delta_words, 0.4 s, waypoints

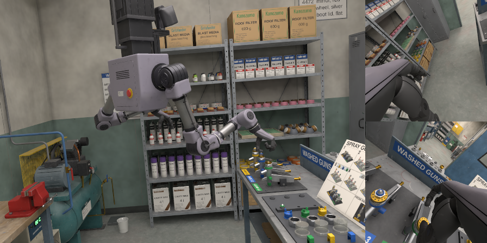R 412 399 1530, -3 100 0, 100 3 0, 19, tips 15 23 109, 23 70 110, 5 44 74, -11 40 66, -27 38 59. L -141 301 1996, 0 100 0, -76 0 -65, 96, tips 15 12 123, 26 -105 124, 5 -106 125, -16 -106 122, -40 -102 103. Base. Camera 583, -1 13 99, 100 8 0

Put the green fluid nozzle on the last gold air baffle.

R away 1 open 1t499500500i500501500m500500499r500500500l500500499 L away 1 B477473500
